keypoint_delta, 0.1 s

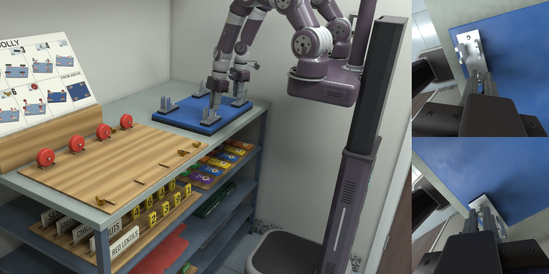R 176 542 1683, -1 100 0, -57 -1 82, 14. L 61 540 1498, -10 99 -7, -57 0 82, 14. Base. Camera 634, 2 42 91, 100 -5 0

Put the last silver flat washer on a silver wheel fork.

R499500501497500503503500495 L500500500502500496497500504 B500500500
